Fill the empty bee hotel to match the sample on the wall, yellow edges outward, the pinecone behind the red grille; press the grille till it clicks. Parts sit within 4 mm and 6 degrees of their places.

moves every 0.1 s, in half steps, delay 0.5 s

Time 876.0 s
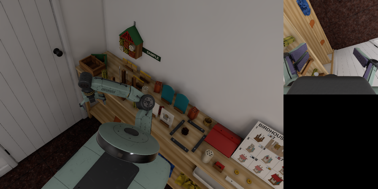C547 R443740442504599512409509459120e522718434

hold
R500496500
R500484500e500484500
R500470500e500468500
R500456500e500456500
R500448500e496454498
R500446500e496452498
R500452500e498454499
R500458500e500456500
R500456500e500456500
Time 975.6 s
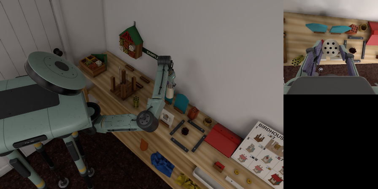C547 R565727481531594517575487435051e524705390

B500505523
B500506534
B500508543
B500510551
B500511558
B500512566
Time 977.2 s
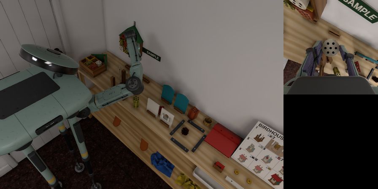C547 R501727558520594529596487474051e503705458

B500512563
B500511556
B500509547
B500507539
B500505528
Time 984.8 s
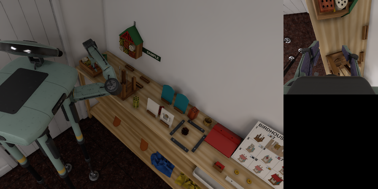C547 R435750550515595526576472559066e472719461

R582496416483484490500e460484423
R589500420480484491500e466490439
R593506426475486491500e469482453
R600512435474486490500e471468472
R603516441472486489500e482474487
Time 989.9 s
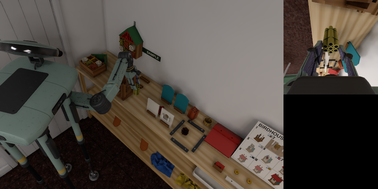C547 R507745501532594494558485580046e459710421

R478460563524530504500e518502543
R471466568522530505500
R464472576523532508500
R453482584520532509500e514494557
R447490588520532509500e515500559
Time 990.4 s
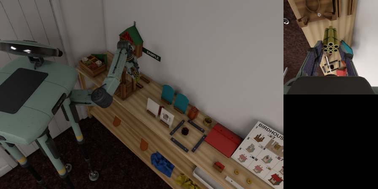C547 R505729514531595508577470557046e460705428

R442498594519532511500e517506569
R438502593518532513500e513504569
R431506594518534513500e508498570
R429508589517534512500e502492564
R425508587516534514500e497490565
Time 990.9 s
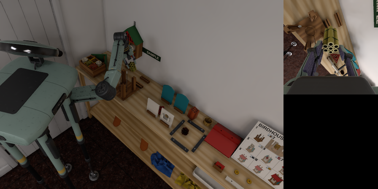C547 R495722533529594518591468527046e464704440

R428510582515532516500e494492561
R428508577515532516500e493492558
R426510572515534516500e492494560
R424510571514534517500e492500560
R423514568511534518500e496518573
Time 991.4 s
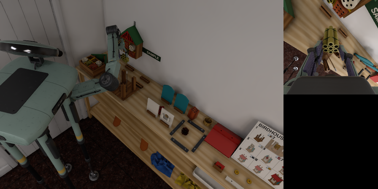C547 R478723557525594524597476493046e467703458

R425514565509532519500
R423514564505532522500
R425510558501532522500
R424510556498532523500
R426512552494530524500e468500571
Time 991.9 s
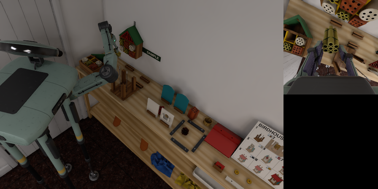C547 R459726576519594528592492463046e465702475

R430512547491528525500e464498569
R434510545487528525500e461500568
R435510543484528526500e458506569
R438510540482524525500e457510566
R440512536482524525500e455512565
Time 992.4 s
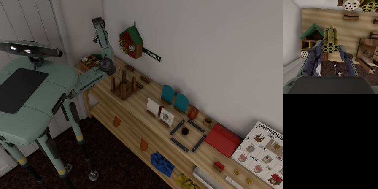C547 R439729592508596525577510437046e460704495

R440512536481524522500e451516564
R440516535479522521500e447510559
R440522535477522522500e441512561
R440528535476522520500e439520558
R446542533477520518500e445534554
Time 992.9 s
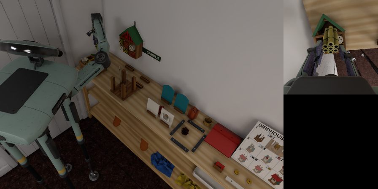C547 R423732603490599511557514419046e449705513

R455550526481518513500e460534541
R472548518487512509500
R487536509
R497518501
hold
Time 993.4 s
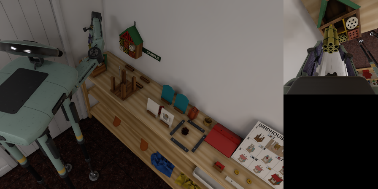C547 R407738612472596494538505407046e435709529

hold
R500500500
R499502502
R498514504
R498526505
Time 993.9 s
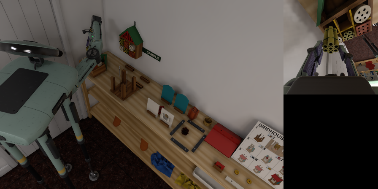C547 R402747615466593489531500405046e430715535

R498528504
R499520502
R500514496
R500512491
R501512492
R502516496499500502500
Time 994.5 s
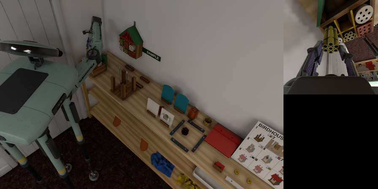C547 R402750615466593489531500405046e430717536

R499526502
R498536504
R499546502e511514494
R500550500e514516493
R500548500
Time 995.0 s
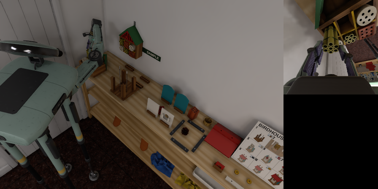C547 R402754614466594489531500405046e433719534

R502546501
R500534500
R500522500
R500510500
hold
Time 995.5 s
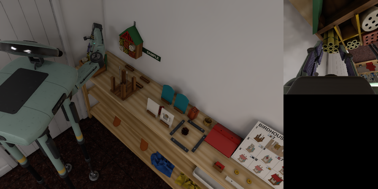C547 R401764615466593488531500405046e435723534

hold
R500504500500500500510
R500504500500500500508
hold
hold
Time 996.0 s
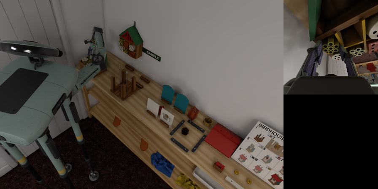C547 R401771615466593489531500405046e437727534

hold
hold
R500488500
R501470498501500498500
R502440495504502495500
